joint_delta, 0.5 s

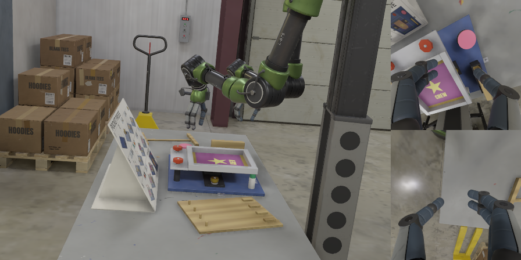R joints 53 -8 107 -40 -105 -86, 216 -513 141, 0 0 -100, 91 42 0, 45, tips 0 -32 145, 12 30 147, -12 31 147. L joints -42 13 89 35 -85 113, 408 -150 174, 3 1 -100, -34 -94 -2, 68, tips 0 43 145, 12 -42 146, -12 -42 147. Torso joints 835. Base. Camera 225 1589 587, 10 -96 -24, -99 -13 8

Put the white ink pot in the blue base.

done
